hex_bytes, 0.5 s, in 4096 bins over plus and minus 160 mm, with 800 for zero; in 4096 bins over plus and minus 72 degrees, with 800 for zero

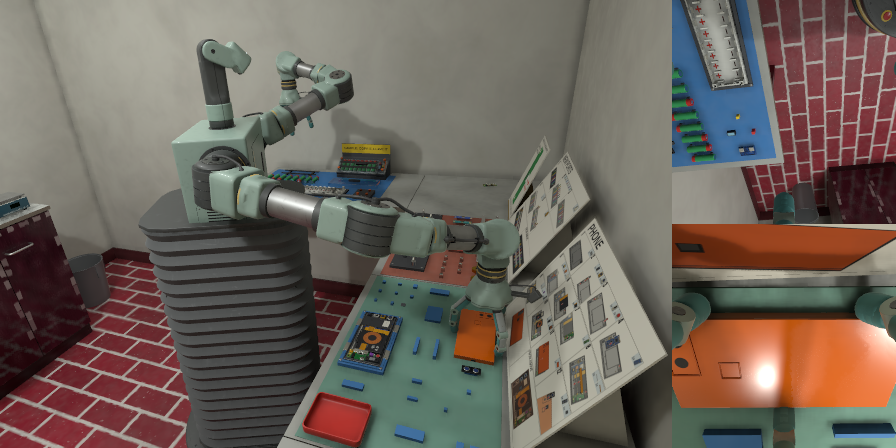R 298 633 746, 0 100 0, -78 0 -63, 106, tips 0 -60 147, 51 29 147, -55 32 147. L -191 328 1656, 0 100 0, 4 0 -100, 142, tips 0 82 147, 71 -41 147, -71 -41 147. Base. Camera 1450, -3 42 91, 100 6 0

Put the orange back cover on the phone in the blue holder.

8008007B08008008005CB8008008008008008007FD7F4804800800800800800800000800800800800800800800800800800800800
